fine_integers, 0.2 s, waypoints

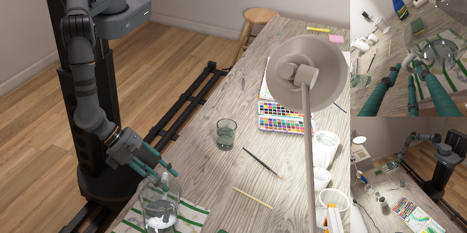R 541 -428 834, 74 15 -65, 26 -96 7, 48. Base. Camera 910 -1081 1674, -36 69 -62, 89 46 0
54131,-42845,83352,-27878,-4130,-12892,4762,0,0,0

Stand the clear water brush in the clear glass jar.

52288,-43352,85403,-27870,-4139,-12910,4764,2,-1,0
